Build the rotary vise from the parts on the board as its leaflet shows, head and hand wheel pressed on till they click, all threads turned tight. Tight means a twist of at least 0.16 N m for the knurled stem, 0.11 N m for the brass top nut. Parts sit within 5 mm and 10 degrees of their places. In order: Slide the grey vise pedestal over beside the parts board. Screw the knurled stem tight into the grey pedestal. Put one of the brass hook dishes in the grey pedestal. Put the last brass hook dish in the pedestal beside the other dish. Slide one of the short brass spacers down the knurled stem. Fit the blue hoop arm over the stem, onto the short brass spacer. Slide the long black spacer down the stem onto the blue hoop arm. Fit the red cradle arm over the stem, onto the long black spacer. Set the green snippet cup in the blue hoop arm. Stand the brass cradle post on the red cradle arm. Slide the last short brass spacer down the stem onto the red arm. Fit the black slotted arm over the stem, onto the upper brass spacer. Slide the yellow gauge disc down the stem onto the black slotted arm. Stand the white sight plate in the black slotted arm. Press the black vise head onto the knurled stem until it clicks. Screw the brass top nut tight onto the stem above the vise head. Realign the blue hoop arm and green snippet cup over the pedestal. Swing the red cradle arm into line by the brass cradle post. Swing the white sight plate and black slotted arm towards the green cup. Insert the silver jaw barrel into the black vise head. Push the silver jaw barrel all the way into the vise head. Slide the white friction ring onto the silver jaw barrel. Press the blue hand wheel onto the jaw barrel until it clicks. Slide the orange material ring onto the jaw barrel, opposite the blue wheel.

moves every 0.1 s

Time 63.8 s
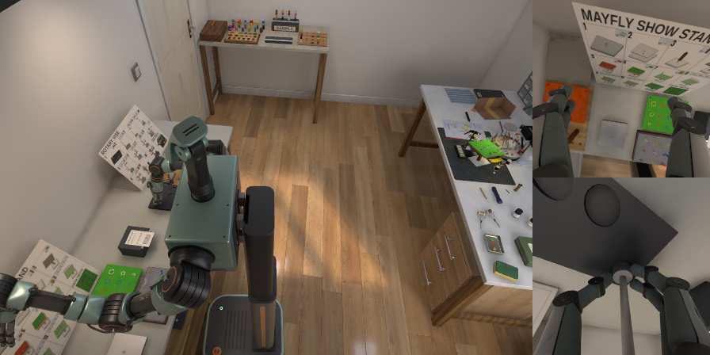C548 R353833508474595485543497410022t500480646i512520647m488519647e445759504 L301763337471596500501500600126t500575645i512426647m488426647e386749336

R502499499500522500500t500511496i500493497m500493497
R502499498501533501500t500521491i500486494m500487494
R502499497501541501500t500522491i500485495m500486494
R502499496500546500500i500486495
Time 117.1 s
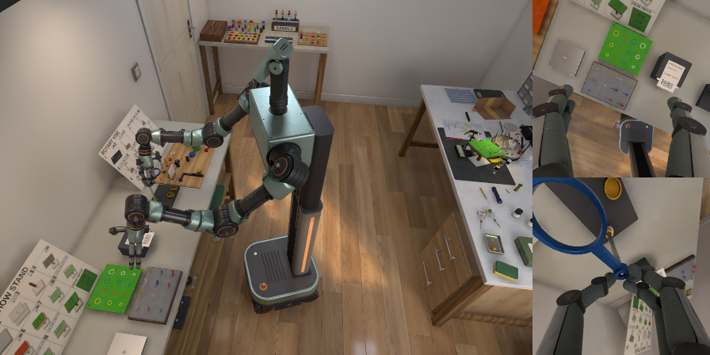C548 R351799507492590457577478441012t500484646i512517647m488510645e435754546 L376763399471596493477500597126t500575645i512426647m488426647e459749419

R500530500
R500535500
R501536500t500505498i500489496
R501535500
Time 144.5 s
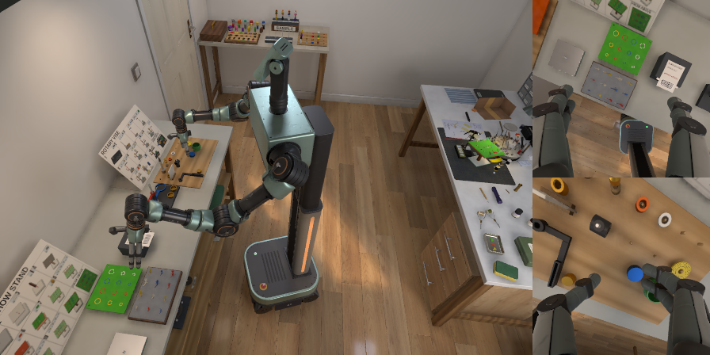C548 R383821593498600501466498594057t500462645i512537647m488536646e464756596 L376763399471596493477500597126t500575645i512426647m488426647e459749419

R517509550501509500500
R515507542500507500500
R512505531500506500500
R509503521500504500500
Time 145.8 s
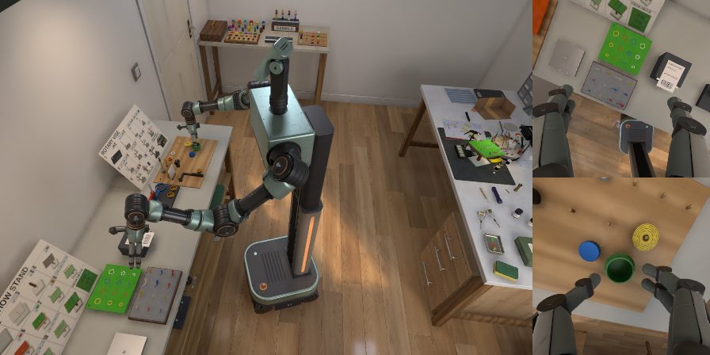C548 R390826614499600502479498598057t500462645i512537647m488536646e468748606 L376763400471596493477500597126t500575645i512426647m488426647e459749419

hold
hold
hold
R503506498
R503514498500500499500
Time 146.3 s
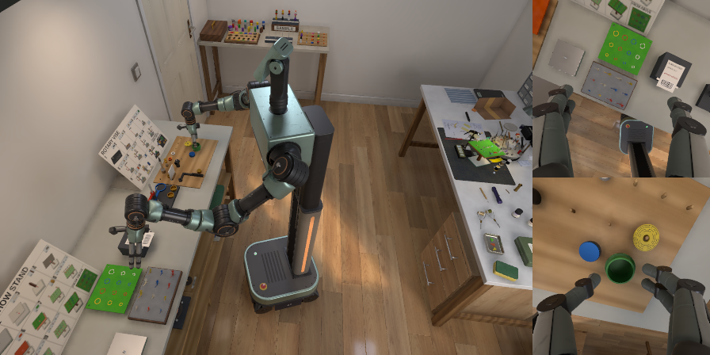C548 R390827614499600502479498598057t500462645i512537647m488536646e468749606 L376763400471596493477500597126t500575645i512426647m488426647e459749419

R503516498
R502514498
R501507499
hold
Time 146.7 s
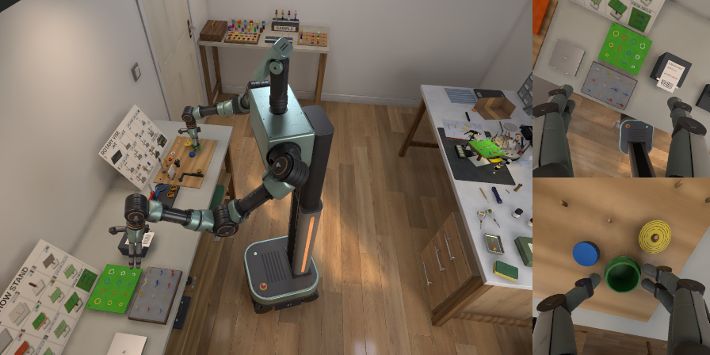C548 R391833613500600502479498598057t500462645i512537647m488536646e467752602 L376763399471596493477500597126t500575645i512426647m488426647e459749419

hold
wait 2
Rt500504500i500496500m500496500
Rt500512500i500488500m500489500
Rt500504500i500497500m500497500
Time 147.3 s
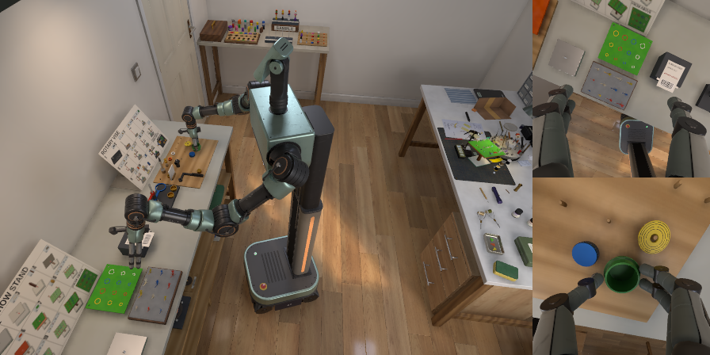C548 R391833613500600502479498598045t500469645i512531647m488531646e467752602 L376763399471596493477500597126t500575645i512426647m488426647e459749419

Rt500502500i500498500m500498500
Rt500501500i500498500m500499500
Rt500508499i500493499m500494499
Rt500512497i500490498m500491498
Rt500514496i500489497m500490498
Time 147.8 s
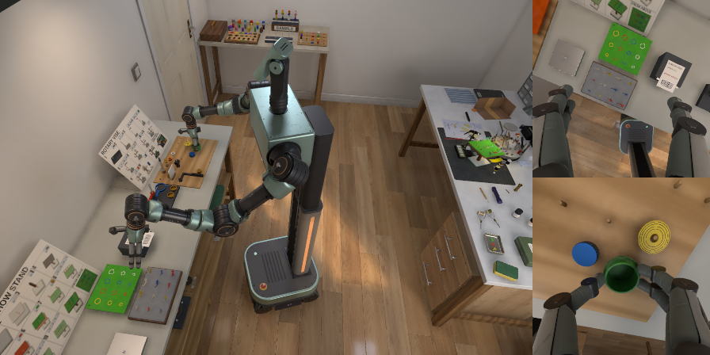C548 R391833613500600502479498598041t500471645i512529647m488529646e467752602 L376763400471596493477500597126t500575645i512426647m488426647e459749419

hold
Ri500489498m500490498
hold
hold
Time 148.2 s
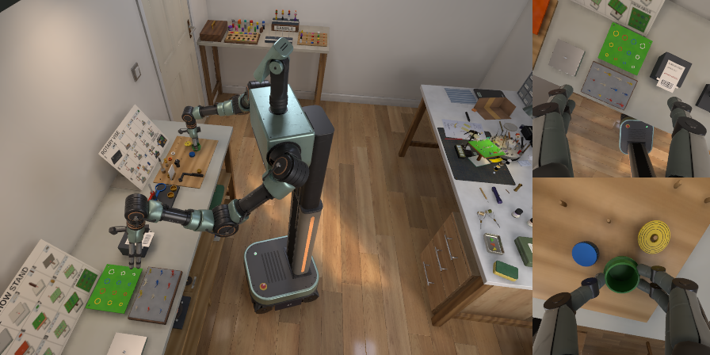C548 R391833614500600502479498598040t500471645i512529647m488529646e467752602 L376763400471596493477500597126t500575645i512426647m488426647e459749419

hold
hold
R502497499
R502490499
R501481498
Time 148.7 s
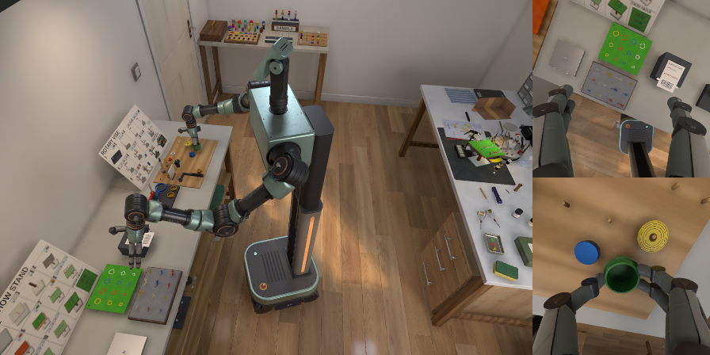C548 R391830613500600502479498598040t500471645i512529647m488529646e467751603 L376763399471596493477500597126t500575645i512426647m488426647e459749419

R497474489500499500500
R492469477500497500500
R487470464499496500500
R483472452499495501500
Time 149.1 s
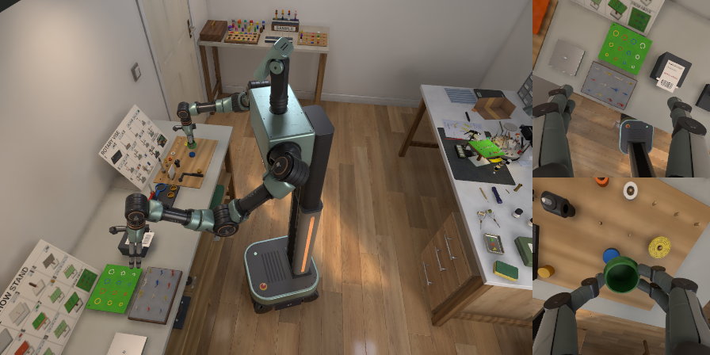C548 R386818602499600502474498597040t500471645i512529647m488529646e466750604 L376763400471596493477500597126t500575645i512426647m488426647e459749419

R480477446499494501500
R480481445499494500500
R480485445499494500500
R480488444499493500500
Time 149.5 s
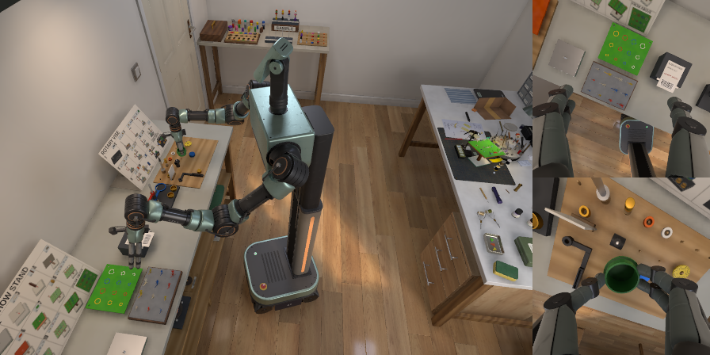C548 R376811578499600500466499594040t500471645i512529647m488528646e458758589 L376763399471596493477500597126t500575645i512426647m488426647e459749419

R480490443499493500500
R479492443499493500500
R479496445500493501500
R480499445500494501500
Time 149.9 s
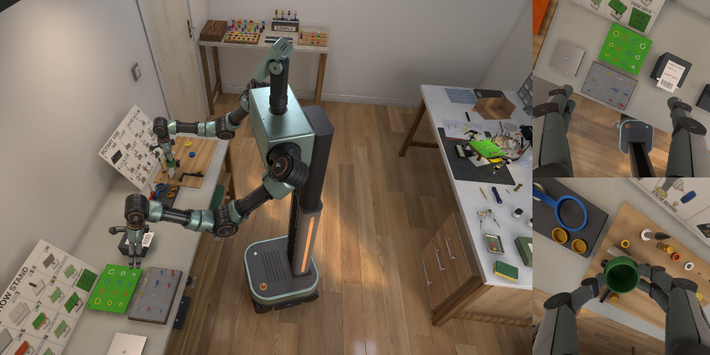C548 R366809554499600499456500590040t500471645i512529647m488528646e447761567 L376763399471596493477500597126t500575645i512426647m488426647e459749419

R480503443499494501500
R480507445499494500500
R482511451499495500500
R486514461500496501500
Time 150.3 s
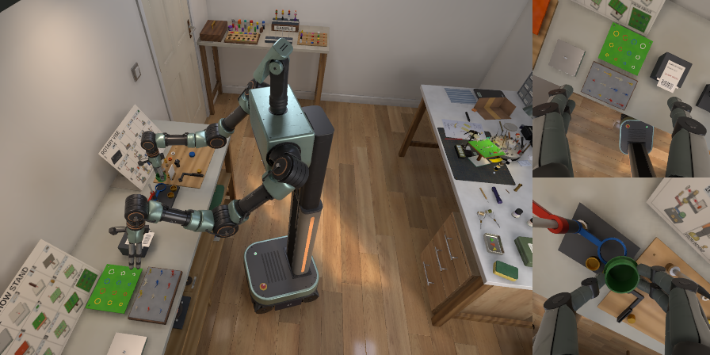C548 R357814532499600498449501586040t500471645i512529647m488528646e438757548 L376763399471596493477500597126t500575645i512426647m488426647e459749419

R492517475500497501500
R498516489
R501509497
R501502500499500501500
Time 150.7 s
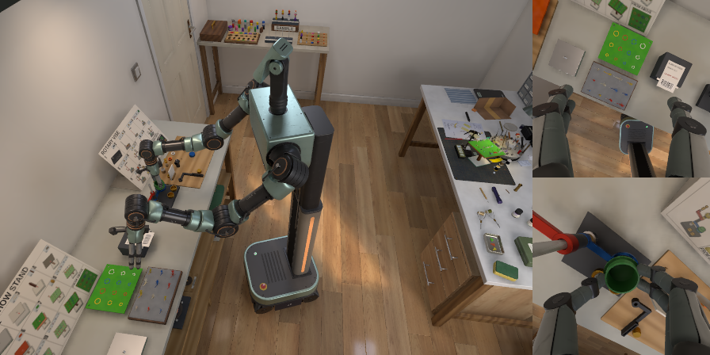C548 R356819527499600498447501585040t500471645i512529647m488528646e435754542 L376763399471596493477500597126t500575645i512426647m488426647e459749419

hold
hold
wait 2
R502499501
R502499502
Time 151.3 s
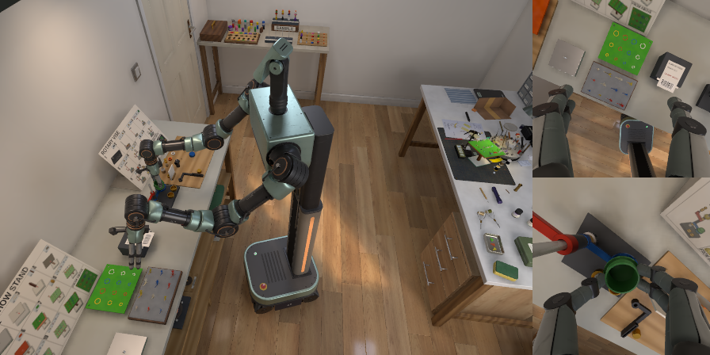C548 R356819527498600497447501585040t500471645i512529647m488528646e435754542 L376763399471596493477500597126t500575645i512426647m488426647e459749419

hold
hold
hold
R503500500501500502500
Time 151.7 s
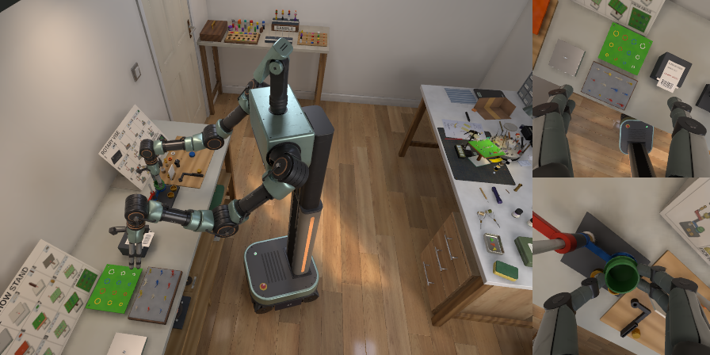C548 R356819527498600497447501585040t500471645i512529647m488528646e435755543 L376763399471596493477500597126t500575645i512426647m488426647e459749419

R504501500501500504500
R505502500501500504500
R504503501501500504500
R503505501
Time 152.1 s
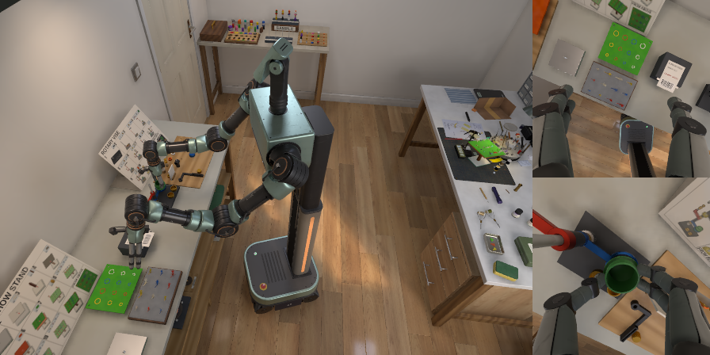C548 R357821527493600499447497585040t500471645i512529647m488528646e440758543 L376763399471596493477500597126t500575645i512426647m488426647e459749419

R501507500
R501510499
R501511500
R501507500
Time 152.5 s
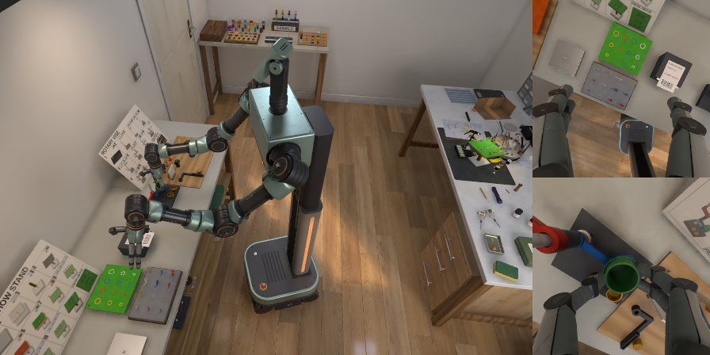C548 R357825527493600499447497585040t500471645i512529647m488528646e439758542 L376763399471596493477500597126t500575645i512426647m488426647e459749419

hold
hold
hold
Rt500509498i500491498m500492499
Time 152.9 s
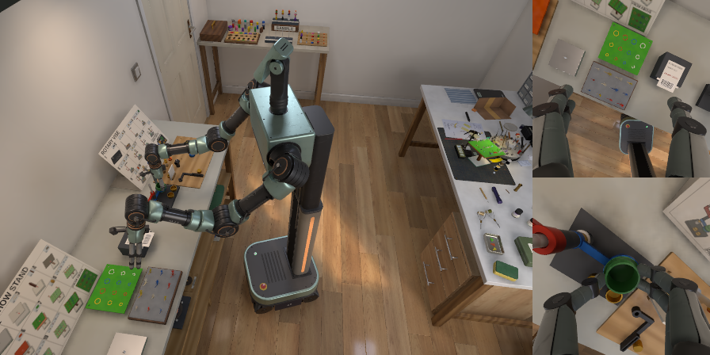C548 R357825527492600499447497585040t500472645i512529647m488529646e439758542 L376763399471596493477500597126t500575645i512426647m488426647e459749419

Rt500503500i500497500m500497500
Rt500499500i500501500m500501500
Rt500498500i500502500m500502500
Rt500497500i500503500m500503500
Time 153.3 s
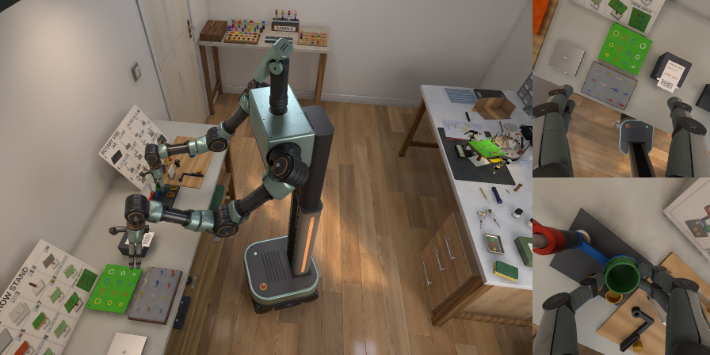C548 R357826527492600499447497585044t500469645i512531647m488531647e439758542 L376763399471596493477500597126t500575645i512426647m488426647e459749419

Rt500496500i500504500m500504500
Rt500495500i500504500m500504500
hold
hold
hold
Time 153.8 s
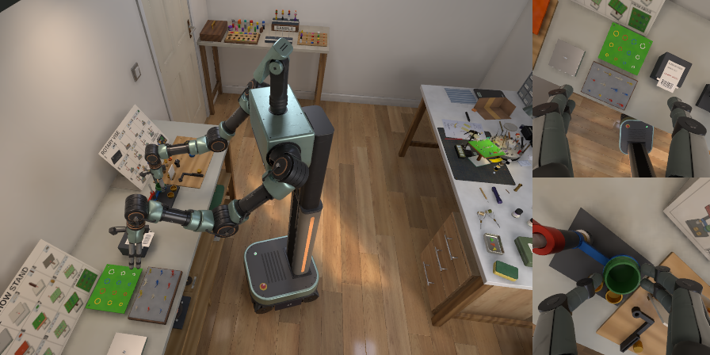C548 R357826527492600499447497585053t500464645i512535647m488535646e439758542 L376763399471596493477500597126t500575645i512426647m488426647e459749419

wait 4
R502497500
R501492500
R501486500
R501478501
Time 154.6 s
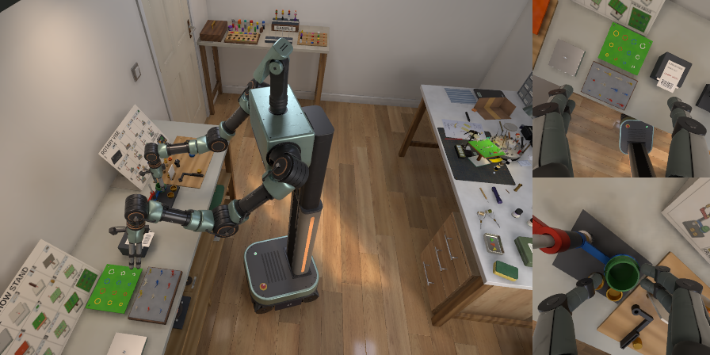C548 R356823527492600499447497585053t500464645i512535647m488535646e440758542 L376763399471596493477500597126t500575645i512426647m488426647e459749419

R502475501
R501478500
R501483500
R501490500
